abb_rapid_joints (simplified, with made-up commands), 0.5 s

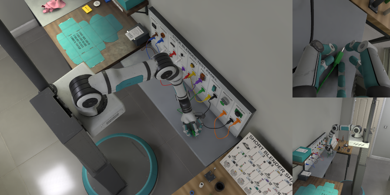R joints 18 91 78 102 -44 91, 458 -311 27, -21 -65 -73, -84 51 -21, 40, tips 0 -28 147, 28 -9 147, 17 23 147, -15 22 146, -25 -9 146. Torso joints 956. Base. Camera -69 -649 1692, 25 38 -89, 75 -66 -7
MoveAbsJ [18.3,90.7,77.5,101.9,-43.9,90.8], v10, fine, tool0;
g_MoveTo 39.8;
Set_thumb [0.0,-28.3,146.5];
Set_index [27.5,-9.2,147.0];
Set_middle [16.8,23.1,146.9];
Set_ring [-15.0,22.4,145.9];
Set_little [-25.1,-8.9,145.9];
Set_torso [956.2];
Set_base [0.0,0.0,0.0];

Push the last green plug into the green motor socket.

MoveAbsJ [18.3,91.2,77.0,102.0,-43.9,90.8], v10, fine, tool0;
g_MoveTo 14.9;
Set_thumb [0.0,-15.1,142.6];
Set_index [10.6,-3.3,141.1];
Set_middle [6.2,8.5,141.0];
Set_ring [-6.6,8.8,140.9];
Set_little [-11.0,-3.7,140.7];
